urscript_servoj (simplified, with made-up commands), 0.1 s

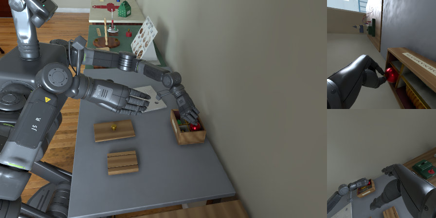R joints 77 72 -25 137 83 -78 110, 388 -191 397, 32 78 -55, 91 -41 -4, 96, tips 15 -12 123, 21 106 124, 4 106 125, -13 107 122, -28 104 102. L joints 75 31 -72 78 82 -39 -70, 660 63 102, 70 -5 -71, 7 100 0, 0, tips 14 -37 125, 16 -57 126, 6 -44 68, -10 -41 60, -21 -40 55. Torso joints 251. Base. Camera 457 -798 782, 5 81 -58, 100 -1 7
right: servoj([1.3476, 1.2590, -0.4384, 2.3918, 1.4520, -1.3532, 1.9126])
right: rq_move(0)
right: set_thumb([0.015, -0.012, 0.123])
right: set_index([0.021, 0.106, 0.124])
right: set_middle([0.004, 0.106, 0.125])
right: set_ring([-0.013, 0.107, 0.122])
right: set_little([-0.028, 0.104, 0.102])
left: servoj([1.3114, 0.5341, -1.2571, 1.3573, 1.4229, -0.6790, -1.2278])
left: rq_move(255)
left: set_thumb([0.014, -0.037, 0.125])
left: set_index([0.016, -0.057, 0.126])
left: set_middle([0.006, -0.044, 0.068])
left: set_ring([-0.010, -0.041, 0.060])
left: set_little([-0.021, -0.040, 0.055])
set_torso([0.251])
set_base([0.000, 0.000, 0.0000])

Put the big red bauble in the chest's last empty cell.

left: servoj([1.2704, 0.5281, -1.2600, 1.3401, 1.4163, -0.6447, -1.2572])
left: rq_move(254)
left: set_thumb([0.015, -0.043, 0.123])
left: set_index([0.017, -0.050, 0.124])
